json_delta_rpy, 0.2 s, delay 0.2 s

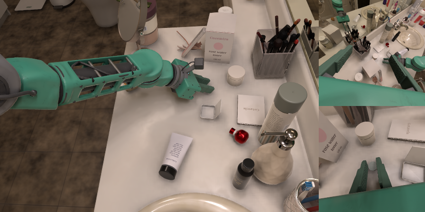R 440 152 9, 71 26 -65, 34 -94 0, 23. L 487 332 328, 47 -67 -57, -84 -54 -5, 104. Base. Camera 385 -345 642, -13 55 -82, 99 6 -11

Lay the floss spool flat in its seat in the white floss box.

{"right": {"position": {"x": -2.3, "y": -22.5, "z": 26.3}, "rotation": {"roll": 0.0, "pitch": 0.0, "yaw": -3.9}, "grip": 0.20}}
